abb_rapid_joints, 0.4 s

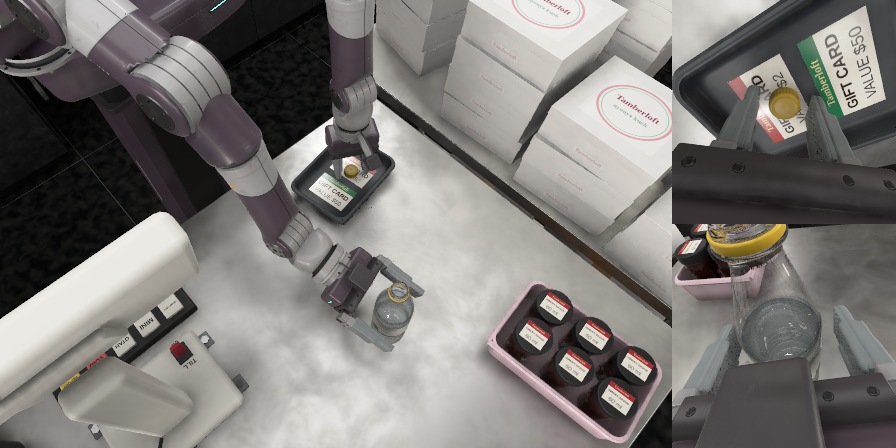R joints -10 79 23 60 0 -49 0, 682 -80 91, 91 16 -38, 18 -98 0, 94. L joints -11 56 35 85 -3 4 158, 402 126 20, 0 0 -100, -58 -81 0, 47. Torso joints 906. Camera 759 -304 811, -33 35 -88, 74 67 -1
T_ROB_R: MoveAbsJ [-9.9,78.8,23.2,59.5,-0.2,-49.5,-0.2], vmax, fine, tool0;
T_ROB_R: g_MoveTo 94.0;
T_ROB_L: MoveAbsJ [-10.7,55.9,34.6,85.1,-2.9,4.4,158.1], vmax, fine, tool0;
T_ROB_L: g_MoveTo 46.6;
Set_torso [905.9];

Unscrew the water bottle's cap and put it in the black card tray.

T_ROB_R: MoveAbsJ [-9.9,78.4,23.6,60.0,-0.3,-49.9,-0.2], vmax, fine, tool0;
T_ROB_L: MoveAbsJ [-10.7,55.2,34.6,85.6,-2.8,4.6,158.0], vmax, fine, tool0;
